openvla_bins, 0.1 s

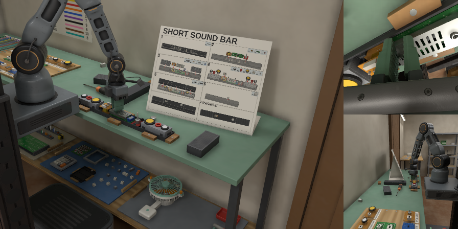R -223 -33 1455, -4 89 46, 56 40 -73, 12. Base. Camera 695, 4 -89 -46

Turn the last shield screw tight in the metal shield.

127 127 128 129 110 119 24 128 128 128
